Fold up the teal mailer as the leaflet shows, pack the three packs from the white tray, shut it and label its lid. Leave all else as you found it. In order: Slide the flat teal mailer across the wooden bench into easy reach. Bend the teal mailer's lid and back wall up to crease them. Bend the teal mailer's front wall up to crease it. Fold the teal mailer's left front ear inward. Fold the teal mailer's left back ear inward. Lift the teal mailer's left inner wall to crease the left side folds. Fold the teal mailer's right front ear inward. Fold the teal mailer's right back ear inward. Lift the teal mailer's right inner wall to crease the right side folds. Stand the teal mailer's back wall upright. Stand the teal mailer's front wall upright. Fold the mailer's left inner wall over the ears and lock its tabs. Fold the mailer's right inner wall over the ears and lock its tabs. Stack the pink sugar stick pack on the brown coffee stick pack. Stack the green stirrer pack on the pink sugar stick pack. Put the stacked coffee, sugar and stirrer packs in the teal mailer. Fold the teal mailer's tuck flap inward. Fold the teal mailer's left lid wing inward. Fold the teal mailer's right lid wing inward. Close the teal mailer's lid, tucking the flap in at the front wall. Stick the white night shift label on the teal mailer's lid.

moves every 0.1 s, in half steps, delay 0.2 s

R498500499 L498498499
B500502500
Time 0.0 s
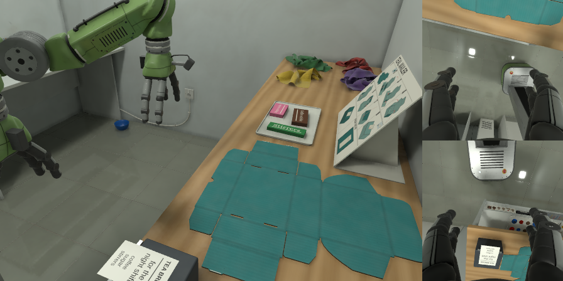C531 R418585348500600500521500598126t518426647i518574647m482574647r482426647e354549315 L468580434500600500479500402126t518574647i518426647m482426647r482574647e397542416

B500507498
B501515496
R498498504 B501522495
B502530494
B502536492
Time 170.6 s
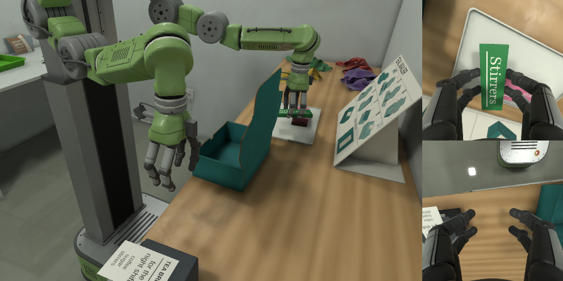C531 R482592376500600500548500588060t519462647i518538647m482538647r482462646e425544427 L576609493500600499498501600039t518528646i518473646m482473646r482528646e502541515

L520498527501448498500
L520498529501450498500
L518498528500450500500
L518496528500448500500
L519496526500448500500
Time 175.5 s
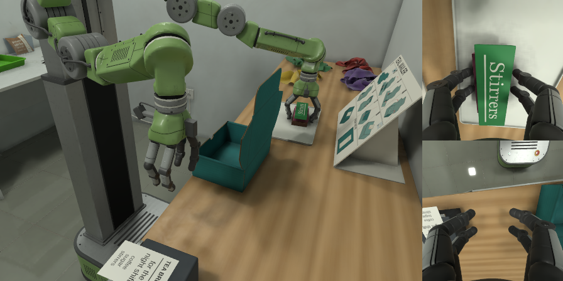C531 R482592376500600500548500588060t519462647i518538647m482538647r482462646e425544427 L591622512500600500405500530066t518541647i518459646m482459647r482541647e518536521

Lt500490498i500515497m500515497r500485497
Lt500488498i500516497m500516497r500483497
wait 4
L497490501
L497474501
L494456499e491498500
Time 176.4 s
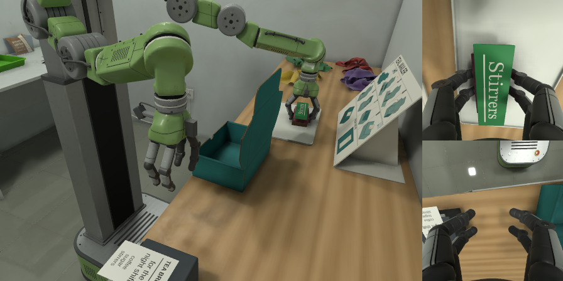C531 R482592376500600500548500588060t519462647i518538647m482538647r482462646e425544427 L591622512500600500405500530052t518534646i518466646m482466646r482534646e518536521

L491440496
L470438488
L443448476500502500500
L420464467499504502500
L411472463499504502500
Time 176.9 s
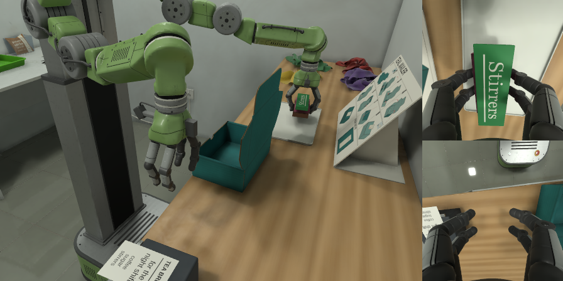C531 R482592376500600500548500588060t519462647i518538647m482538647r482462646e425544427 L589611511501600500405501530052t518534646i518466646m482466646r482534646e512535521

L408476461499504502500
L409476459499506502500
L409474459
L410472460501504503500e431510501
L421472465501504503500
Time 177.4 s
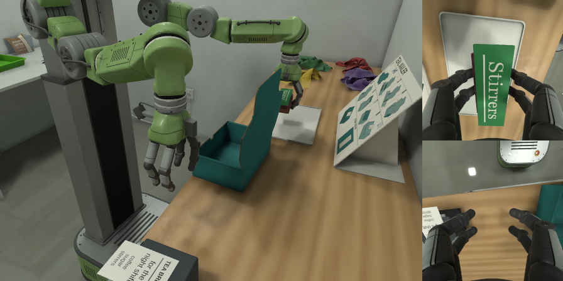C531 R482592376500600500548500588060t519462647i518538647m482538647r482462646e425544427 L564603500501600500406501535052t518534646i518466646m482466646r482534646e487537520

L438478471499504502500
L452480475
L457484480499502502500
L460482477
L462482473501502503500
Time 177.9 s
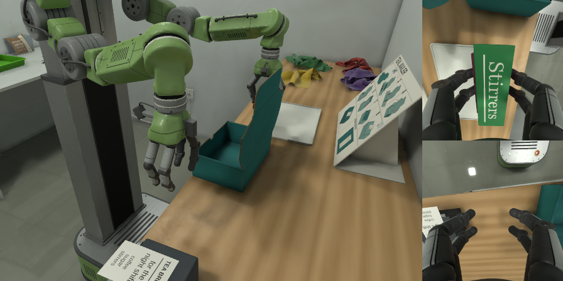C531 R481592376500600500548500588060t519462647i518538647m482538647r482462646e425545427 L548597492501600500407501537052t518534646i518466646m482466646r482534646e475537521

L463480470499504502500
L466480469
L469482468500502500500
L470482464
L474484461500502500500
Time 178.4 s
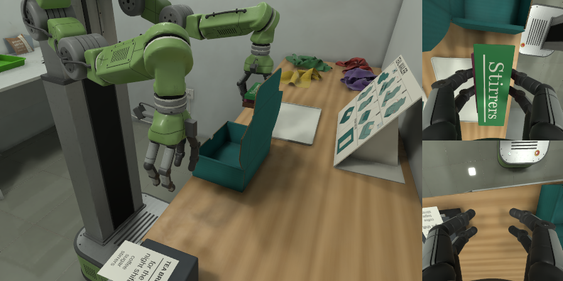C531 R482592376500600500548500588060t519462647i518538647m482538647r482462646e425545427 L539593485500600499408501539052t518534646i518466646m482466646r482534646e471537521

L475484460499502502500
L475486460499504502500
L475488460
L472492460500502500500
L472492460500502500500
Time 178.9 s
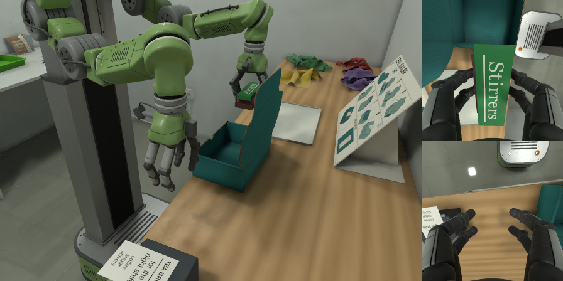C531 R482592376500600500548500588060t519462647i518538647m482538647r482462646e425545427 L532589474500600500409500541052t518534646i518466646m482466646r482534646e470537519

L475492460
L476494456
L476498456497502501500
L478500457499504502500
L480500458500504500500
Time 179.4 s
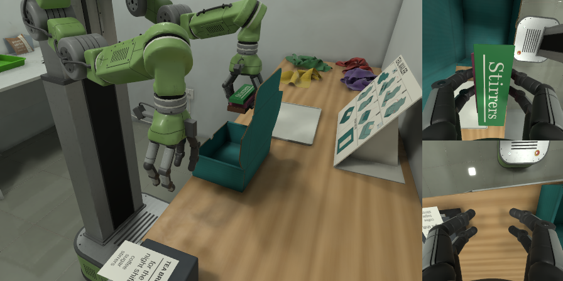C531 R481592376500600500548500588060t519462647i518538647m482538647r482462646e425545427 L525587462500600500409500542052t518534646i518466646m482466646r482534646e470536514

L483502457
L486504458498502499500
L488504459
L489506462
L492506465500502500500
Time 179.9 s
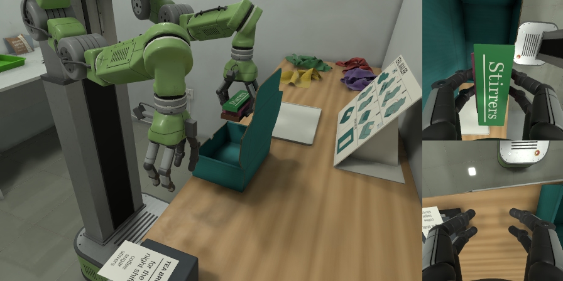C531 R482592376500600500548500588060t519462647i518538647m482538647r482462646e425545427 L521588450500600500411500545052t518534646i518466646m482466646r482534646e472535509

L493506468
L495506469
L495508469498502499500
L496510467
L496508471
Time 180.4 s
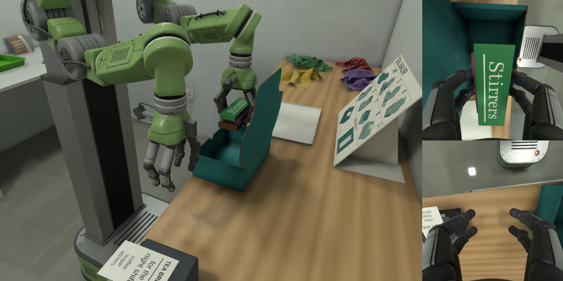C531 R482592376500600500548500588060t519462647i518538647m482538647r482462646e425545427 L520590441500600500411500546052t518534646i518466646m482466646r482534646e474535503

hold
L498498499
hold
hold
hold
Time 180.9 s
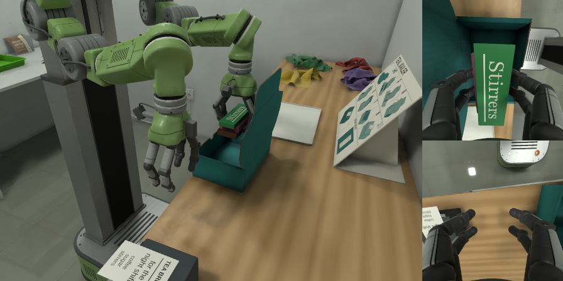C531 R482592376500600500548500588060t519462647i518538647m482538647r482462646e425545427 L519592436500600500411500547052t518534646i518466646m482466646r482534646e476535500

hold
L501498503
hold
hold
L498498504
hold
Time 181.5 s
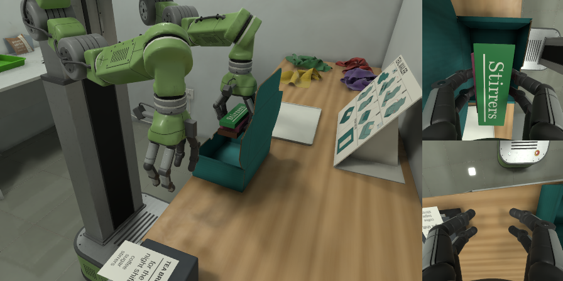C531 R481592376500600500548500588060t519462647i518538647m482538647r482462646e425545427 L519592436500600500411500546052t518534646i518466646m482466646r482534646e476535500

L499504502
L499532502
L497562501
L497576501
L499576502
L498572504
L498564504
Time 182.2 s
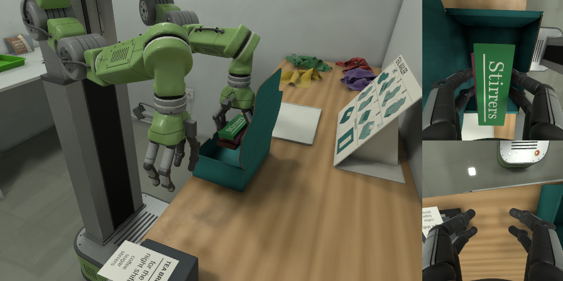C531 R481592376500600500548500588060t519462647i518538647m482538647r482462646e425545427 L519603436500600500411500546052t518534646i518466646m482466646r482534646e476540500

L499552502
L499544502
L499534502
L499522502
L499510502
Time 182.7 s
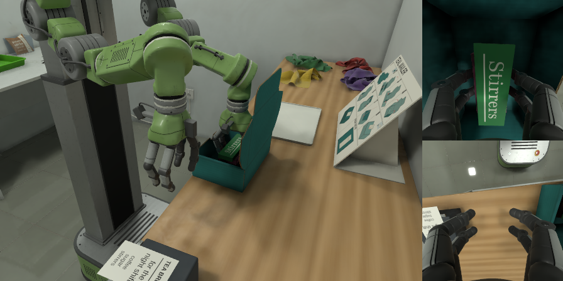C531 R481592376500600500548500588060t519462647i518538647m482538647r482462646e425545427 L519620436500600500411500547052t518534646i518466646m482466646r482534646e476546499

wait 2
Lt500493499i500511498m500511498r500489498
Lt500498500i500504500m500504500r500496500
Lt500501500i500499500m500499500r500501500
Lt500501500i500499500m500499500r500501500
Lt500502500i500498500m500498500r500502500
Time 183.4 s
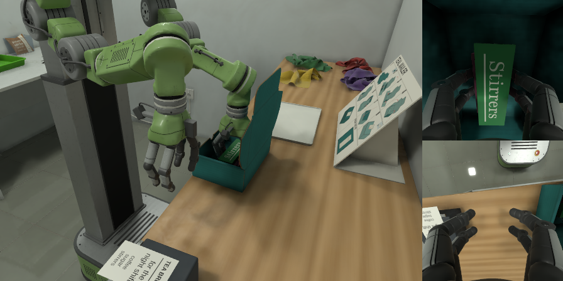C531 R481592376500600500548500588060t519462647i518538647m482538647r482462646e425545427 L519623436500600500411500546053t518535646i518465646m482465646r482535647e476547499

Lt500502500i500498500m500498500r500502500
Lt500505500i500495500m500495500r500505500
Lt500504500r500504500
hold
hold
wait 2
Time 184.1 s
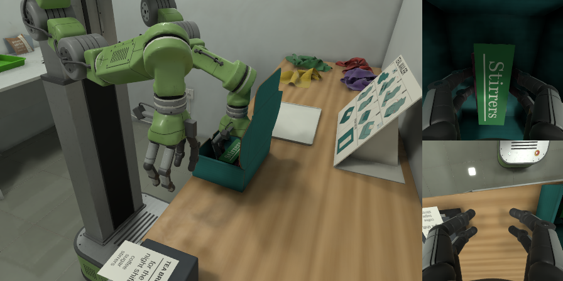C531 R481592376500600500548500588060t519462647i518538647m482538647r482462646e425545427 L519623436500600500411500546065t518541646i518459646m482459646r482541647e476547499

L497496501
L499484502
L498468504
L498452504
L499438502
L499424502
L499412502
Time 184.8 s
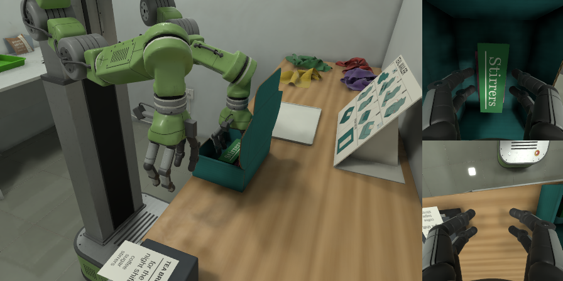C531 R481592376500600500548500588060t519462647i518538647m482538647r482462646e425545427 L519613436501600499411501546066t518541646i518459646m482459646r482541647e476544500

L499406502
L499410502
L499444502
L499478502
hold
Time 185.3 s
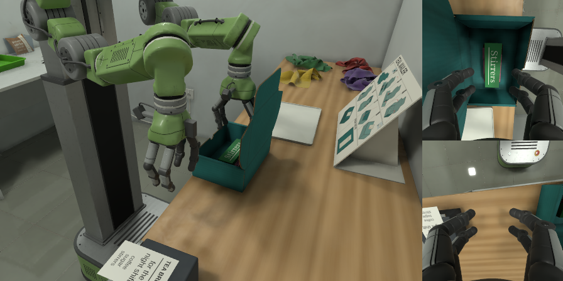C531 R481592376500600500548500588060t519462647i518538647m482538647r482462646e425545427 L519593436501600499411501547066t518541646i518459646m482459646r482541647e475536500

hold
R520502547t500503500i500497500m500497500r500503500 L512482536478496510500t500497500i500503500m500503500r500497500
R539506587t500508500i500492500m500492500r500508500 L521464567456494519500t500492500i500508500m500508500r500492500
R538506593t500512500i500488500m500488500r500512500 L523462573452494517500t500488500i500512500m500512500r500488500
R530502573t500512500i500488500m500488500r500512500 L518470557463496514500t500488500i500512500m500512500r500488500
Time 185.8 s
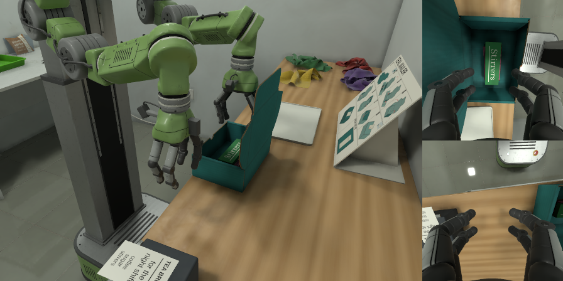C531 R484593381500600500548500588057t519463647i518537647m482537647r482463646e425545428 L521590439496599490411501545063t518540646i518460646m482460647r482540647e475535503

R524504558t500503499i500495499m500495499r500504499 L515476543470496512500t500488500i500512500m500512500r500488500
R523506550t500513496i500481494m500481494r500519494 L516478536473496511500t500499500i500502500m500502500r500497500
R524508549t500503500i500496500m500496500r500504500 L518476533472496509500t500495499i500508498m500508498r500492498
R525504551t500507499i500489498m500489498r500510498 L518474533472496509500t500496500i500504500m500504500r500496500
R523502555t500516494i500479491m500478491r500521492 L519472535471496511500t500497499i500504499m500504499r500496499
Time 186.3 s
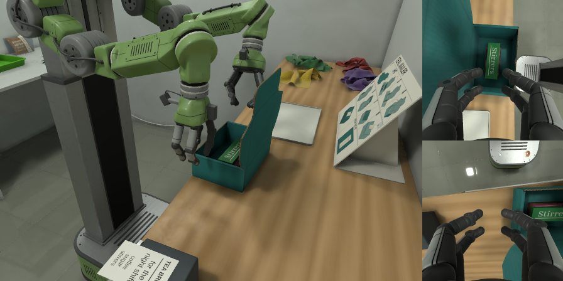C531 R492594399499600499548501588023t519480645i518519644m482519644r482481644e424545433 L525582452486590458409504540036t518526647i518474646m482474647r482526647e470537519

R521504554501498498500t500498502i500504502m500504502r500496502 L519472535473496511500t500494498i500509498m500509498r500491498
R516518541t500493503r500491504 L519472531473496511500t500500501i500500501m500500501r500499500
R511530527i500516506 L520470523473496511500t500496500i500504499m500505499r500495499
R509536519 L522468519473496511500t500502502i500497502m500497502r500504502
R506538516m500502500 L523466517471496511500t500501500m500498501r500503501
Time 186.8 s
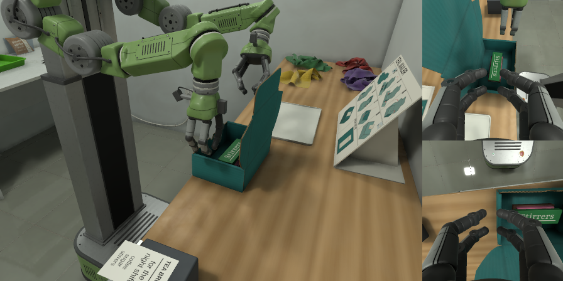C531 R498598411500600500547500588021t519480646i518517646m482518646r482482646e425545436 L531575460480574436407506535023t518520646i518481645m482481646r482518645e470538523

R504536511 L524468515471496511500
R500532504 L524466515471496511500
R498530504 L525464514471496511500
R497532501 L526466515470496512500
R498532499 L542474513459496516500
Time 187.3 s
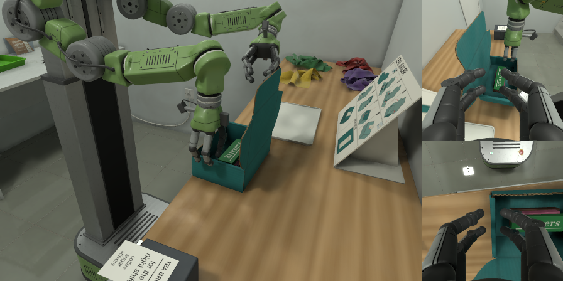C531 R499608414500600500547500588027t519478647i518522647m482522647r482479647e425549436 L538564464476550417405505530025t518521646i518479647m482479647r482521646e476536526

R498530499 L561482515449494518500
R497520501 L579498515444492520500
L581512511447490519500
L552512507465494513500
R498498499 L517504501487496505500
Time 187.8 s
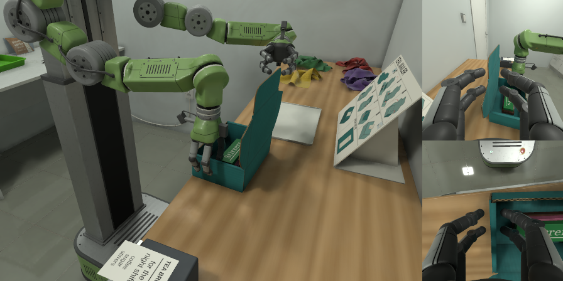C531 R499614414500600500547500588028t519478647i518522647m482522647r482479647e425551437 L553560467475511404403501525026t518521646i518479647m482479647r482521646e490538528

hold
hold
hold
hold
hold
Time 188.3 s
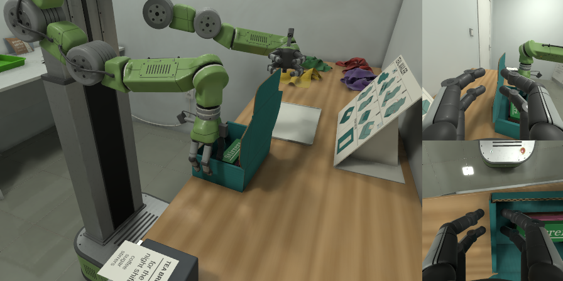C531 R499614414500600500547500588028t519478647i518522647m482522647r482479647e425551437 L557561467478500403403500522026t518521646i518479647m482479647r482521646e497540528

R501500498 L499500497
hold
hold
hold
R497498501t500506500i500495500m500495500r500505500e503498499 L478498472499502497500e480518491
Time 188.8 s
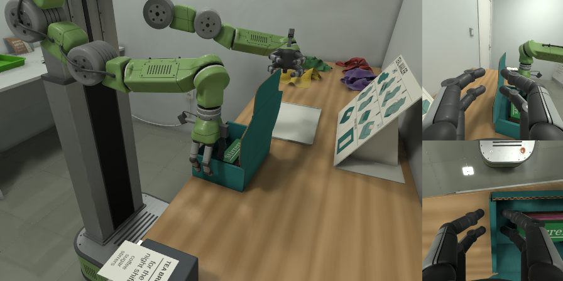C531 R500614414500600500547500588028t519478647i518522647m482522647r482479647e425551436 L557561467478500403403500522026t518521646i518479647m482479647r482521646e497540528

R499498502e504498500 L462498445e465524481
Rt500506500i500495500m500495500r500506500e504498500 L454498432e459518479
R500498500500502500500t500506500i500495500m500495500r500506500 L459496437499500497500e466510482
Rt500506500i500495500m500495500r500506500 L465498444e474508485
R499500502t500506500i500495500m500495500r500506500 L469498452e479506488
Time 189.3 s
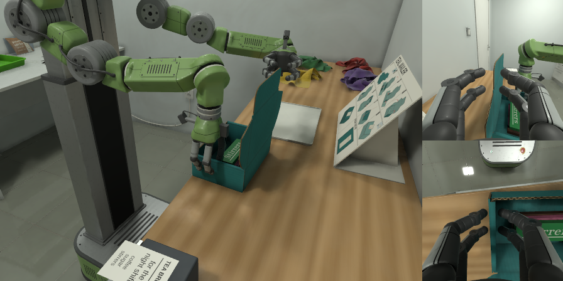C531 R500614414500600500547500588016t519484647i518517647m482517647r482484647e425551436 L551561456477500403403501523026t518521646i518479647m482479647r482521646e491543525

R499502502t500506500i500495500m500495500r500506500 L478498463500500500500e485504491
R497506501t500501500i500495500m500499500r500506500 L482498472e490504493
R497506501t500507497i500492497m500492497r500508497 L489500486e495502496
Rt500518490i500476487m500475487r500524486 L495498496e498500499
Rt500528483i500463475m500462476r500537474 Le501500498
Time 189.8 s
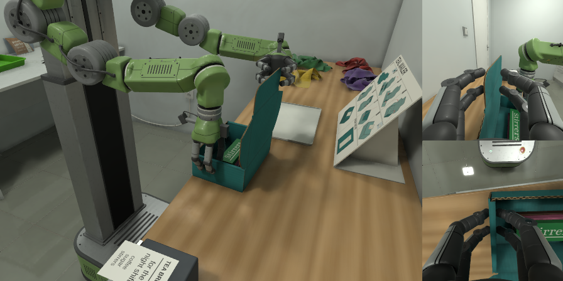C531 R500614414500600500548500588007t519489648i518512647m482513647r482490648e426551436 L544561445477500403403502523026t518521646i518479647m482479647r482521646e485545522

Rt500530480i500460471m500460471r500540470
Rt500529481m500460472r500539471
hold
L496498503
hold
hold
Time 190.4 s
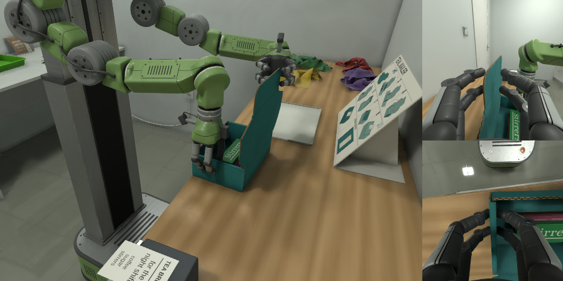C531 R500615414500600500547500588002t519492646i518510646m482511646r482492646e426551436 L544561445477500403403502523026t518521646i518479647m482479647r482521646e485545522

L497498501
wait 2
Lt500496500i500506500m500505500r500495500
hold
Lt500496500i500506500m500505500
Lt500496500i500506500m500505500r500495500
Lt500496500i500506500m500505500r500495500
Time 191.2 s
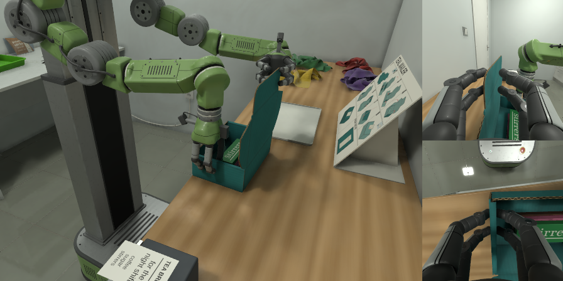C531 R500615414500600500547500588002t519492646i518510646m482511646r482492646e426551436 L544560445477500403403502523017t518517646i518484647m482483647r482517646e485545522

Lt500496500i500506499m500505500
Lt500496500i500506499m500505500r500495500
Lt500496501i500506500m500505500r500495500
Lt500496500i500505500m500506500r500495500
Lt500495500i500504500m500506500r500495500
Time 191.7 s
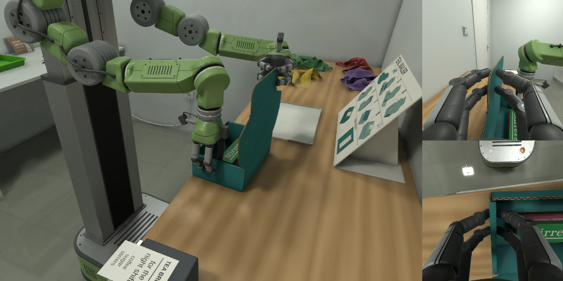C531 R500615414500600500547500588002t519492646i518510646m482511646r482492646e426551436 L544560445477500403403502523004t518512646i518491647m482490647r482511647e485545522

Lt500499499i500502499m500501499r500499499
Lt500494497i500511495m500510495r500490495
Lt500488493i500520489m500519489r500481490
Lt500483491i500526485m500525486r500476486
Lt500484492i500524486r500476487
Lm500523487r500477488
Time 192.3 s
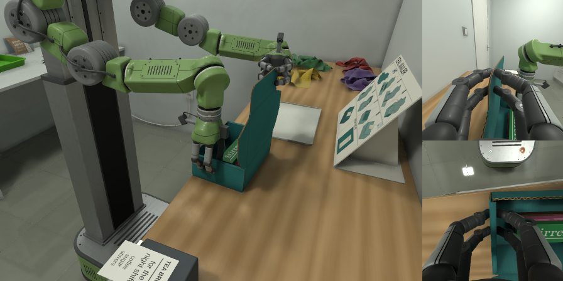C531 R500615414500600500548500588002t519492646i518511646m482511646r482492646e426551436 L544560445477500403403502523000t518508646i518494646m482494646r482507646e485545522

hold
Li500524486
L496498503499500493500
L493500506496500480500
L488500507492500465500
L482502509489500453500
L482506511487500443500
L480510510484500435500
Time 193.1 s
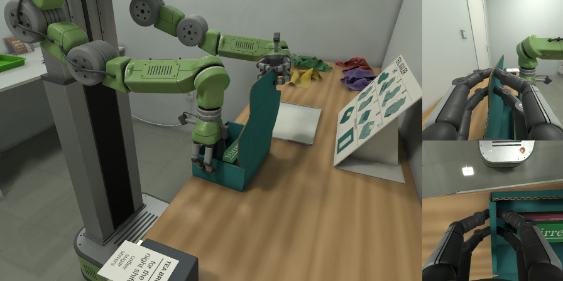C531 R500615414500600500547500588002t519492646i518511646m482511646r482492646e426551436 L543560446476500403404515523000t518507645i518494646m482494646r482508646e484546522

L480514510483500428500t500488494r500475486
L480518510484500426500
L482522511484498426500
L484526510483498424500r500473484
L488528507485498424500
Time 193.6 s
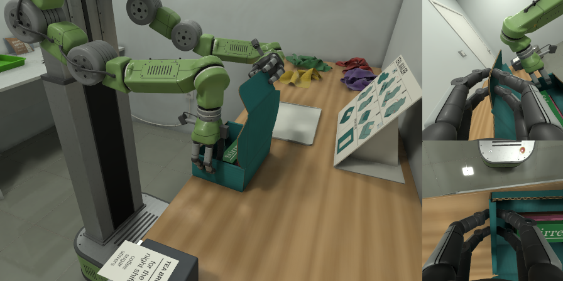C531 R500615414500600500547500588002t519492646i518511646m482511646r482492646e426551436 L538563449476499403433573516000t519505644i518492647m482495646r482509647e478552524

Rt500528483i500460471 L491530505485498424500
L494530504484498426500
L495530502484498426500t499490496r500474485
L498528499486496427500
L503528499484496431500
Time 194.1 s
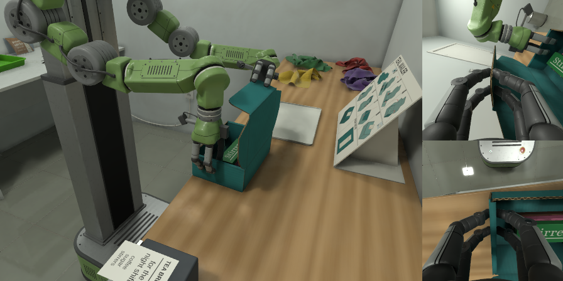C531 R500615414500600500547500588002t519492646i518510646m482511646r482492646e426551436 L535569450475499403486599502000t519505644i518492647m482495646r482508647e476556524

L504524495485496438500e505506498
L506518496488496446500
L506514496489496453500
L504512497492498461500
L503506499494498475500
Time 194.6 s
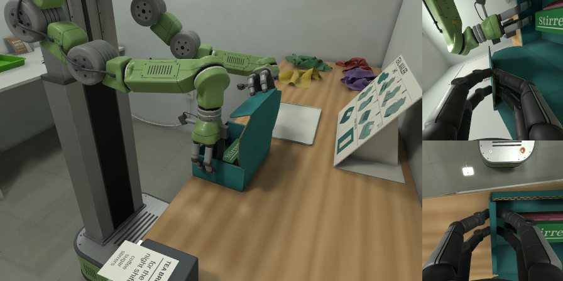C531 R500615414500600500547500588002t519492646i518510646m482511646r482492646e426551436 L536576450476500403547588488000t518507646i518494646m482495646r482508647e478559524

L500502500497498488500
hold
hold
L496494503504498515500t500490495i500519490m500516491r500480489
L497488507508498530500t500497498i500507497m500506497r500493497
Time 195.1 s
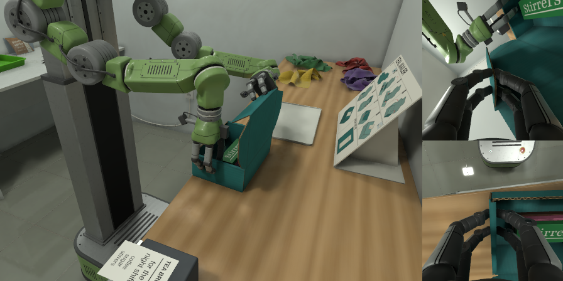C531 R500615414500600500548500588002t519492646i518510646m482511646r482492646e426551436 L537577449476500403560579485000t518507646i518494646m482495646r482508647e478560524

L497484512509498542500t500501500i500499500m500499500r500501500
R497500501 L498482519512500550500t500501500i500499500m500499500r500501500
L504480529512500554500t500502500i500499500m500499500r500501500
L510480536512500554500t500503500i500499499m500499499r500502499
L518482542511500547500t500506500i500495499m500493499r500505499
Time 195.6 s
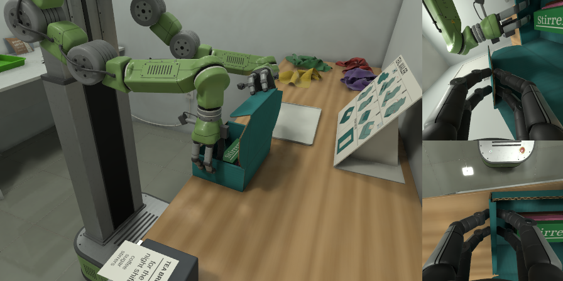C531 R500615414500600500548500588002t519492646i518511646m482511646r482492646e426551436 L537575451476500403535593492001t519508646i518491647m482493647r482510647e477558525

L526484552510500540500t500511500i500488499m500486499r500511499
L539488567510498540500t500515500i500482499m500482500r500515500
L549492574516496547500t500515501i500483501m500483501r500516501
L556508550527490561500i500490501
L558524518538486575500r500506500
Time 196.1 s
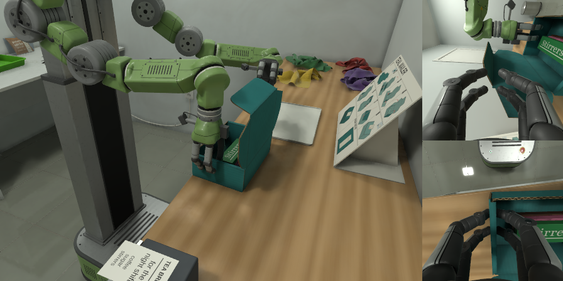C531 R500615414500600500548500588002t519492646i518510646m482511646r482492646e426551436 L543571464477500403493600502023t519520646i518480646m482481646r482519646e482555527

L557534496543482582500t500502500
Re500502500 L555536490545480583500e546466495
L555536490545478583500
L556534493545478583500
L558536494545480583500e576462489
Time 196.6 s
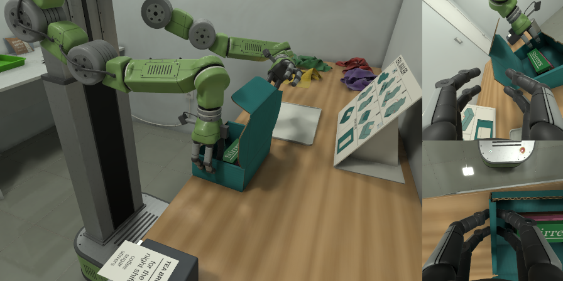C531 R500615414500600500548500588002t519492646i518510646m482511646r482492646e426551436 L559577470484518403432569524043t519530647i518470647m482470647r482530647e494548529

L553534490542482575500
L523528473529488547500
L489520457512494517500
L469516457
L469510463
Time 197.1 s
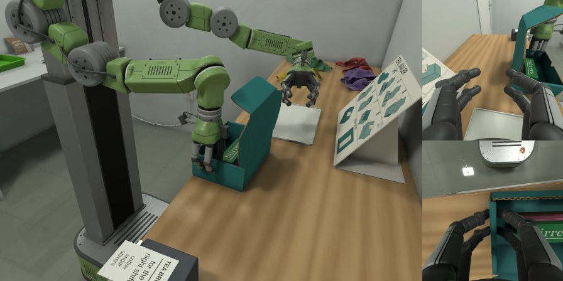C531 R500615415500600500548500588002t519492646i518510646m482511646r482492646e426552437 L571588466478540411403501524043t519530647i518470647m482470647r482530647e510539525

L469506477
L468504492
L464500507493502492500
L454500518485504484500
L448502517479508479500
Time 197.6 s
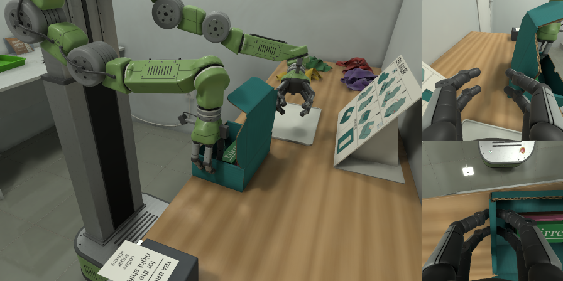C531 R500615414500600500548500588002t519492646i518510646m482511646r482492646e426552437 L564590459479540411403503524043t519530647i518470647m482470647r482530646e502543523

L446504512475512477500
L448508498475518488500
L452510484479520501500
L463506470487522518500
L476502458494520528500t500506501
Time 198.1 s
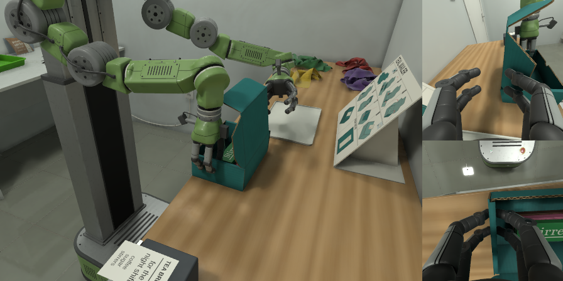C531 R499615414500600500547500588002t518491646i518510646m482511646r482492646e426552436 L552591462476527407407521530041t518527646i518470647m482470647r482530646e495548525

L484498455500512524500t500507502
L484498459504506515500t500508502
L487498467503502508500
L490496473t500504501
L494498484t500502500
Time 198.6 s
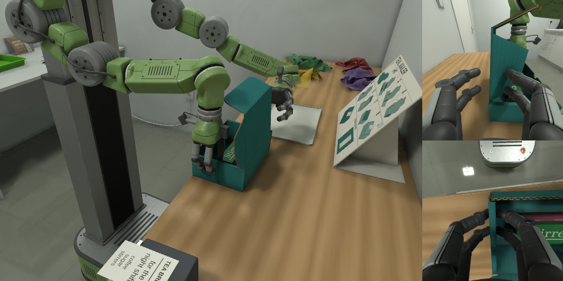C531 R500615414500600500547500588002t519492646i518510646m482510646r482492646e426552436 L546592452460517410409506542045t518531647i518470647m482470647r482530646e503546520

Lt500501500
Lt500499500
hold
Lt500497500i500503500m500503500r500498500
L498498490t500494500i500505500m500505500r500495500
